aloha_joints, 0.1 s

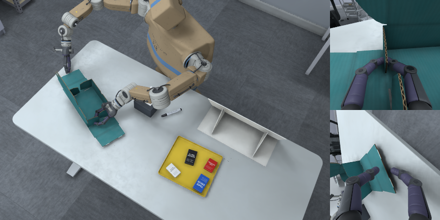R joints 101 44 -108 65 -39 30 -111, 596 -287 30, 36 56 -74, -41 -62 -67, 25, tips 0 -21 146, 0 21 146. L joints 103 13 -119 91 -40 -48 -112, 616 116 21, 84 -8 -54, -5 -100 6, 0, tips 0 6 145, 0 -7 146. Torso joints 312. Base. Camera 850 1020 1602, -33 -41 -85, -83 55 5
[1.794, 0.228, -2.086, 1.591, -0.699, -0.832, -1.953, 0.00, 0.000, 0.006, 0.145, 0.000, -0.007, 0.146, 1.764, 0.769, -1.887, 1.135, -0.685, 0.527, -1.945, 0.20, 0.000, -0.021, 0.146, 0.000, 0.021, 0.146, 0.312, 0.000, 0.000, 0.000]

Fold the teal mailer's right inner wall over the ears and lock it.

[1.776, 0.217, -2.116, 1.591, -0.656, -0.877, -1.967, 0.00, 0.000, -0.016, 0.132, 0.000, 0.027, 0.124, 1.764, 0.770, -1.885, 1.138, -0.685, 0.524, -1.942, 0.20, 0.000, -0.021, 0.146, 0.000, 0.021, 0.146, 0.312, 0.000, 0.000, 0.000]
